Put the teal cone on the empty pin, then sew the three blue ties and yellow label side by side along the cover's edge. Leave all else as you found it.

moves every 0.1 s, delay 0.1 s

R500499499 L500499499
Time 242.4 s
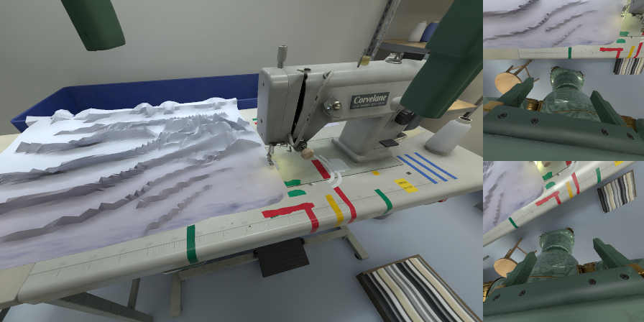C542 R541511274500600500600500499110e604490264 L468502278501600501600499499110e406484266 E500542

R500498499 L500498499
R500495498e500494496 L500495498e500494495
R500491498e501488492 L500491498e499488491
R500486497501500500500e501484490 L500486497501500500500e499483489
R500483497e500481489 L500483497e500480488
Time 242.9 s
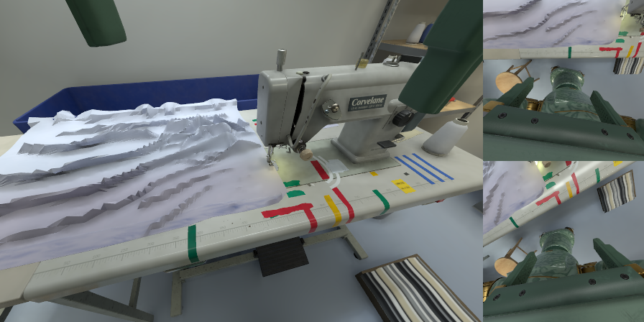C542 R541510275500600500600500499110e604490264 L468502279501600501600499499110e406484266 E500542

R500480499e499478488 L500480498e501477487
R500476499e498475487 L500476499e502475486
R500474498e498474486 L500474498e503473486
R500474498e498474487 L500474498e503474486
R500477499501500500500e498476489 L500478499e502476489
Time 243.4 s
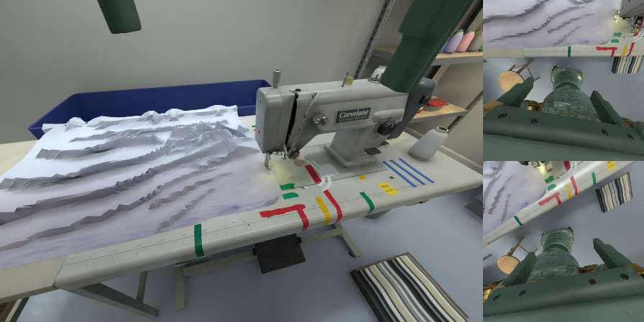C542 R541509281500600500600500499110e603489264 L468501285500600501600500499110e407482265 E500542

R499480500e499478491 L500480500e501478491
R499478500e498476490 L500478500e502476490
R500478499e498476490 L500477500e503476490
R500478499e498476490 L500477499501500500500e503477490
R500479500e498478492 L500480499e502479492
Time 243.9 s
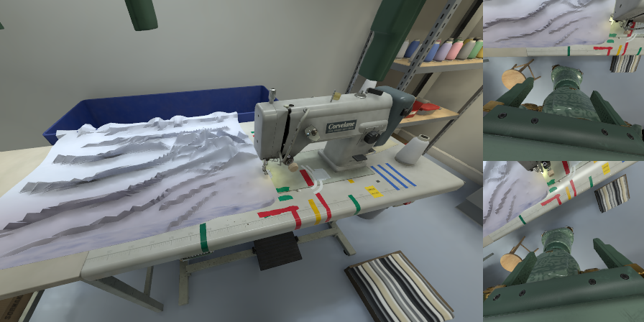C542 R541510288500600501600500499110e602488265 L468501292500600501600500499110e408481266 E500542

R500480500e498479493 L500481500e502479493
R500479499e498478492 L500479500e503478492
R500480499e498478492 L500479499e503478492
R500480500e498479493 L500480499e502479493
R500479500e497478493 L500480500e503478492
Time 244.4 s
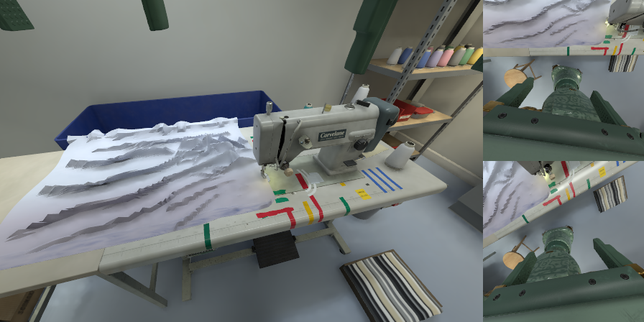C542 R541510295500600501600500499110e600486266 L468502298500600502600500499110e410479267 E500542

R500479500e497478493 L500479500e503477491
R500480499e498478493 L500479498e503477491
R500480499e498478493 L500477495501500500500e502476490
R500480500e498478494 L500475494e501476489
R500478500e497477494 L500472491502500500500e500475488
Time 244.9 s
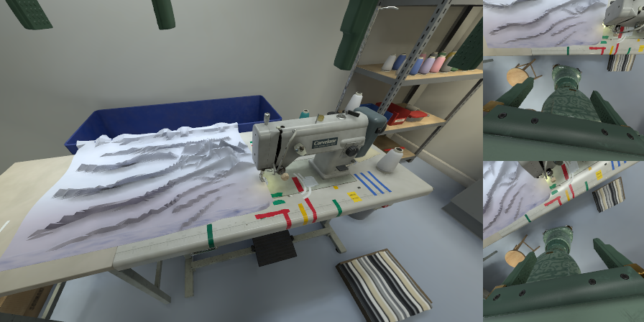C542 R541511300500600501600500499110e599487268 L468502302500600502600500499110e411480268 E500542

R500477500500500500500e497476493 L500471489503500500500e500475487
R500479500e497477494 L500472489503500500500e500476488
R500480500e497479495 L500474491e499477489
R500478500e497477494 L500473491502500500500e500475488
R500478500e497477494 L500472490502500500500e500476489
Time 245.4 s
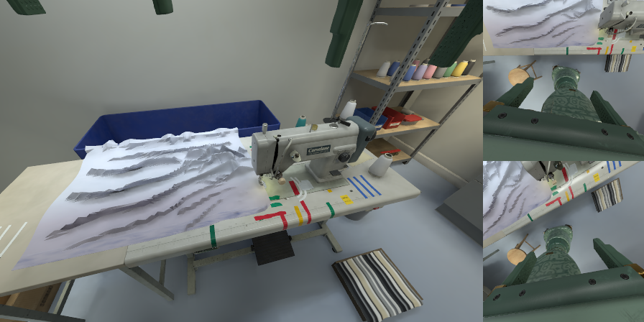C542 R541511305500600501600500499110e598486270 L468499302500600506600500499110e412478267 E500542

R500479500500500500500e497477495 L500473489502500500500e499476490
R500479500e497477495 L500473491502500500500e499476490
R500479501e496475493 L500474492502500500500e500476490
R500481501500500500500e496473489 L500476493e499478492
R499484500e496471486 L500480493501500500500e497480495
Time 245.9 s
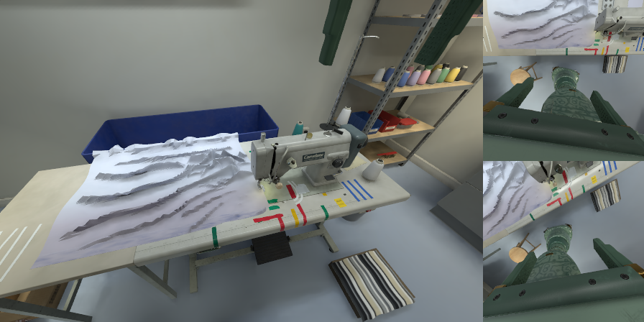C542 R541512311500600500600500499110e595483270 L468497302500599510600500499110e412476265 E500542

R499488500e496474486 L500485495e497484496
R500492500e497483490 L500490497501500500500e498490497
R501495501500501501500e498492494 L500495499
R501498501
R500499500500500500500
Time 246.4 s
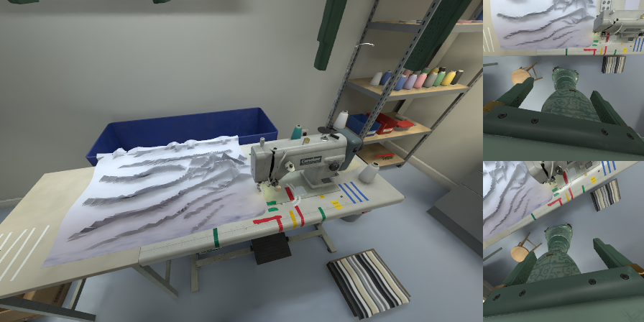C542 R542514313500600500600500498110e594481268 L468497302501599511600500499110e411476266 E500542

hold
hold
hold
L500499499 E488500
E462500
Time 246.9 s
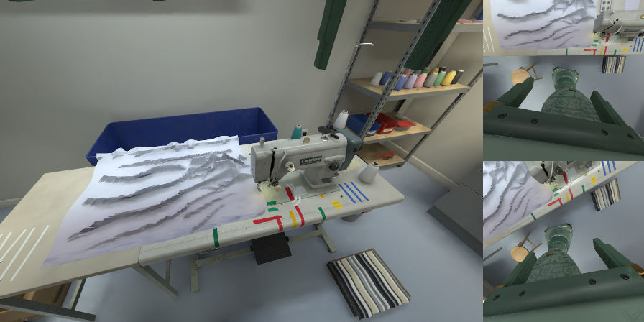C542 R541514313500600500600500500110e594480268 L467497302500599512600500500110e411476265 E500542

E430500
E409501
E406501
E427500
hold
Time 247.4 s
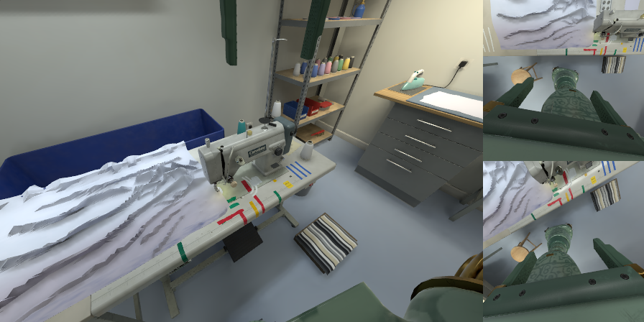C542 R507514322500600500593500536110e573480300 L443497285496599511593500537110e404476229 E478542

hold
hold
hold
hold
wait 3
R500500500499500501500
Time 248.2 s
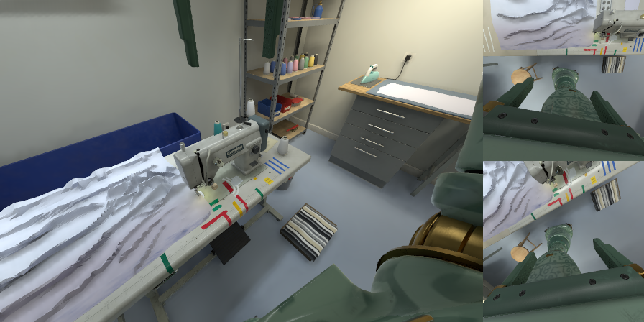C542 R498514322500600500589500546110e565480307 L438497278495599510589500546110e405476219 E472542

R499501499498501502500
R498503499497503504500e504503503
R496505498495504505500
R494506498493505507500e507507507
R493506498490506509500e509509508
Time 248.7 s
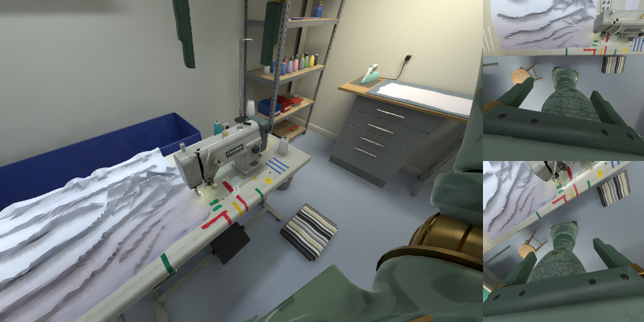C542 R496516322493600494591509541110e567482309 L438497278495599510589500546110e405476219 E472542

R492505496488508510500e510511509
R490505495486510511500e512514510
R487504495483512513500e514516510
R486501495480515514500e515518511
R485497495477518515500e517520511
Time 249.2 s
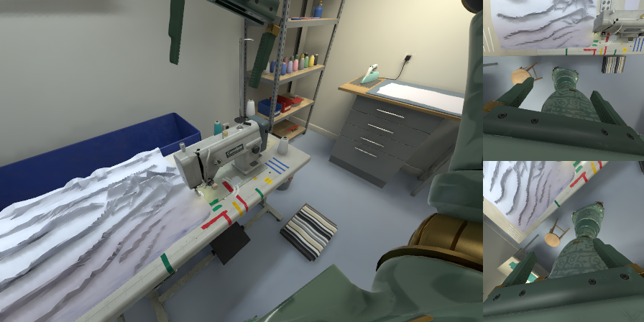C542 R490519320469591472591536518110e573488314 L438497278495599510589500546110e405476219 E472542

R485492496473520515500e519522510
R485486499469522515500e520525510
R485481504464525515500e521526509
R488476512459527514500e523528507
R492472521454528513500e524530505
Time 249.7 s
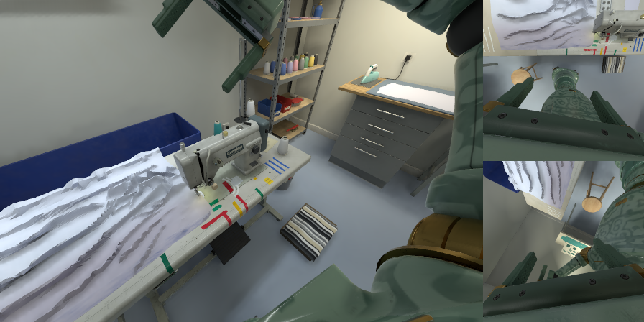C542 R482512320431554451573551455110e583501319 L438497278495599510589500546110e405476219 E472542

R497471531450528512500e525530502
R504472543445529511500
R512477556440528511500
R521486567435527511500
R531498576431527512500
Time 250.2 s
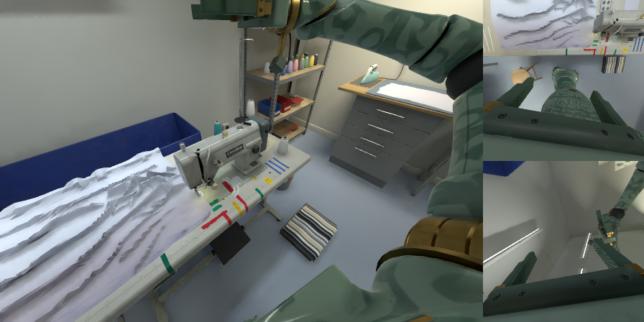C542 R484499343404493475526482405110e596516320 L438497278495599510589500546110e405476219 E472542

R541514581429526513500
R550533581427525514500
R559552576425525516500
R565569565425525518500
R566578550429525519500
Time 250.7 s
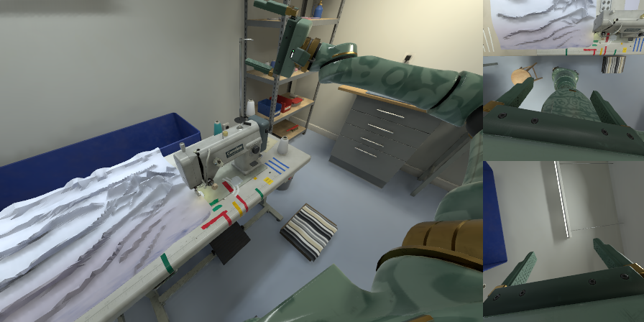C542 R510516385414482548516402492110e610532312 L438497278495599510589500546110e405476219 E472542

R562576535436526518500
R558569524444527517500
R555559516452528516500
R553550509459529515500
R552545504464531514500
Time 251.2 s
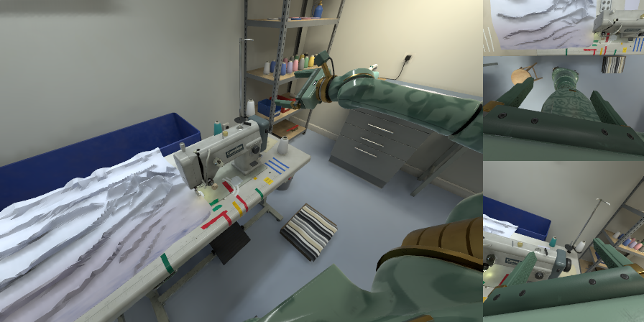C542 R542553399446530579562450561110e618539302 L438497278495599510589500546110e405476219 E472542

R551541499468532513500
R551537493471532512500
R550533489474533511500
R549529485477534510500
R547526482480534508500
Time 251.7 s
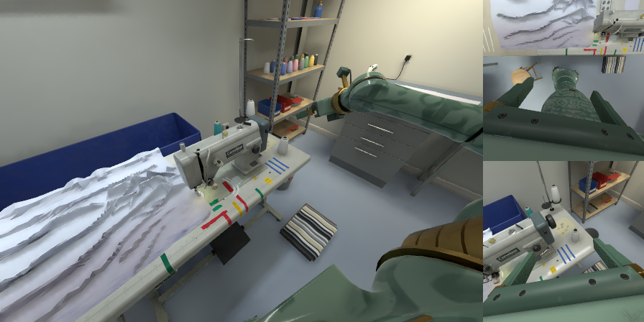C542 R569573396483565574597497525110e621541297 L438497278495599510589500546110e405476219 E472542

R544521481484532507500
R542517480487531505500
R540514479488530503500
R536510479490528502500
R532508479492525501500
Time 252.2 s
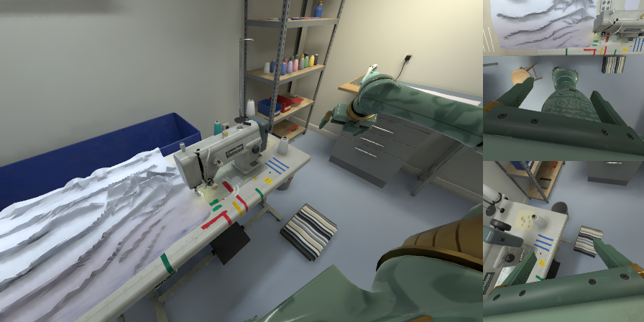C542 R592584385513582555594507467110e623541293 L438497278495599510589500546110e405476219 E472542

R530505480494523500500
R526503482496521500500
R523502484497519499500
R520501486497516499500e501495498 Le500500499
R516500488498513499500
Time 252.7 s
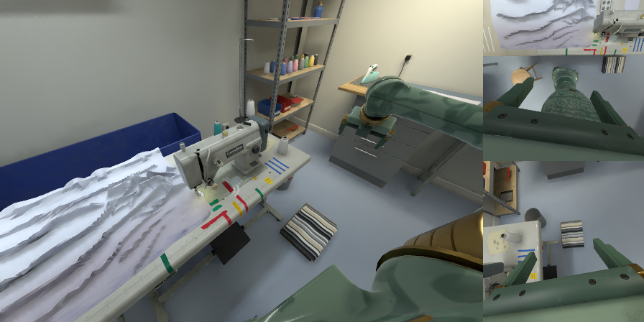C542 R607586374532587538573503432110e625541291 L438497278495599510589500546110e405476219 E472542

R513499490499511498500
R510499492499509498500
R507499495499506499500
R504499497
hold
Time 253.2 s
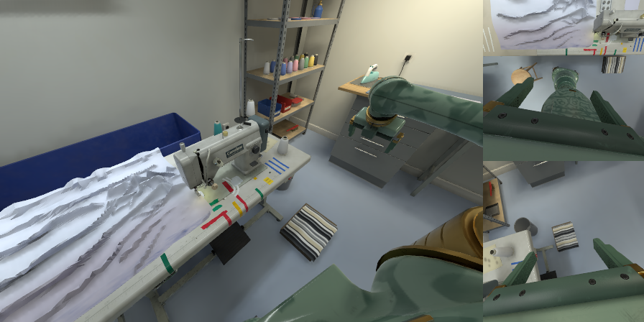C542 R612586370539587531561500421110e625540290 L438497278495599510589500546110e405476219 E472542

hold
hold
hold
B501497505
B502491513
B503485523
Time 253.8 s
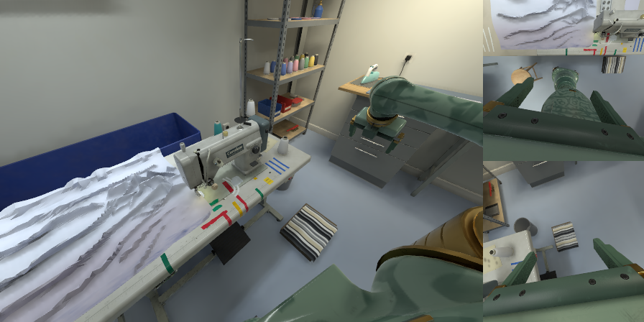C542 R613586370539587531561500421110e625540290 L438497278495599510589500546110e405476220 E472542

B504479531
B506473540
B507468548
B509464556
B510459562
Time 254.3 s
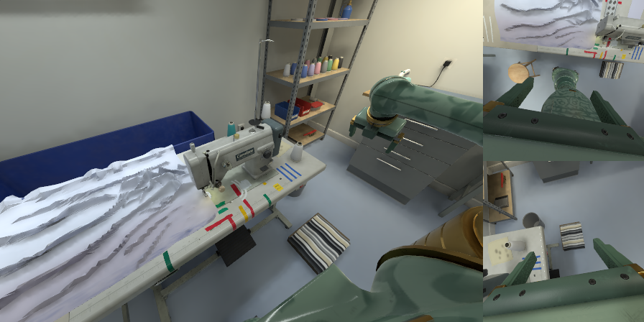C542 R613586370539587531561500421110e625540290 L438497278495599511589500546110e405476220 E472542

B511455568
B512453572
R500500500 B513450577
B514448579
B514447581
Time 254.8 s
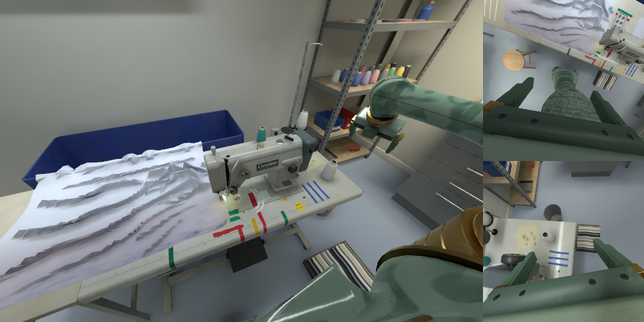C542 R613586370539587531561500421110e625540290 L438497278495599511589500546110e405476220 E472542

B514447581
B514447581
B514449578
B513450576
B512453572
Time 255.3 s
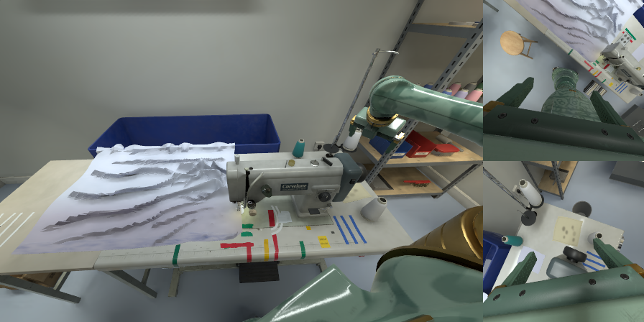C542 R613586370539587531561500421110e625540290 L438497278495599510589500546110e404476219 E472542

B511456566
B510460560
B509464555
B507469548
B506475539
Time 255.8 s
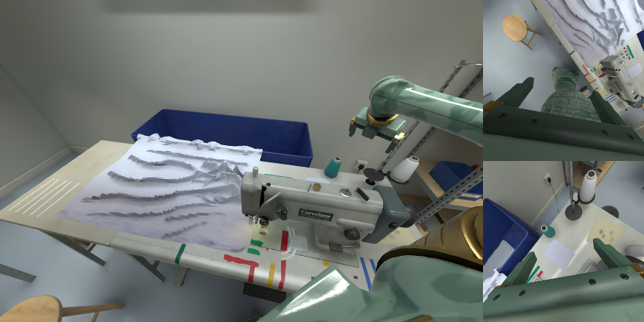C542 R613586370539587531561500421110e625540289 L438497278495599510589500546110e404476219 E472542

B504481529
B503486521
B501492511
hold
hold
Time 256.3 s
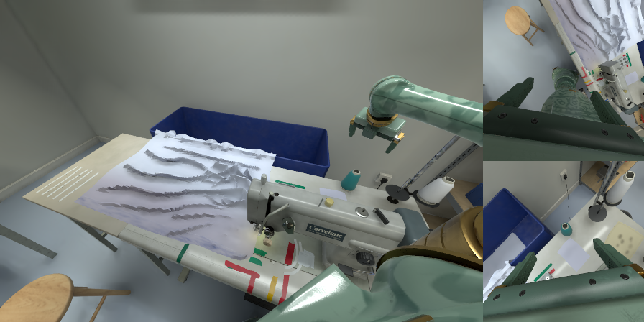C542 R613586370539587530561500421110e625540289 L438497278495599510589500546110e405476219 E472542

hold
hold
hold
hold
hold
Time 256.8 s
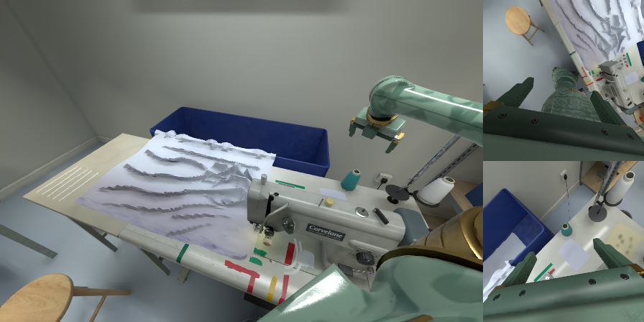C542 R613586370539587531561500421110e625540289 L438497278495599510589500546110e405476219 E472542

hold
R507520505500500500493
R514540510500500500486
R518548512
R518548512500499500493
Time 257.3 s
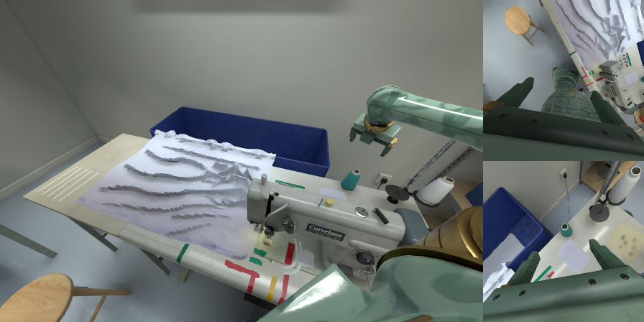C542 R616594372539587530561500421096e625540290 L438497278495599510589500546110e405476219 E472542

R517548511
R516548511501499500493
R517548511
R517545510
R511528506
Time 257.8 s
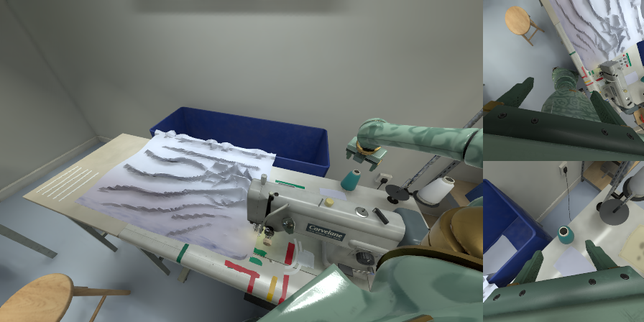C542 R625620378539587531562500421082e621543298 L438497278495599510589500546110e405476219 E472542

R503509502
hold
hold
R507517505
R514534511500500500497
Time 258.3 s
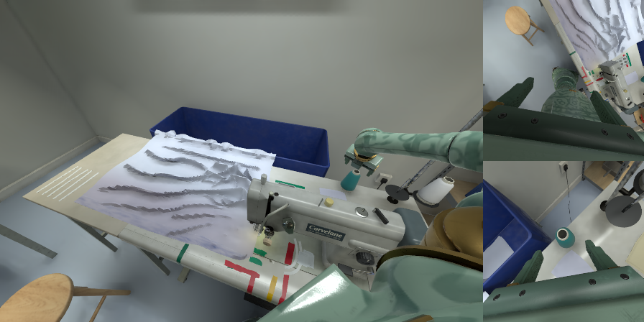C542 R628628380539587531562500422082e619544301 L438497278495599510589500546110e405476219 E472542

R516540513
R515538512500500500496e476519525
R513532510
R511525509501500499495
R510522506
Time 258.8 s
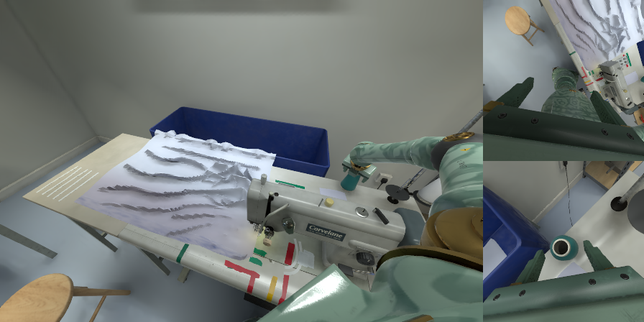C542 R635646386539587531562500421075e608553313 L438497278495599510589500546110e405476219 E472542

R508518506500500500500
R504510503
hold
hold
R500499500500500500475
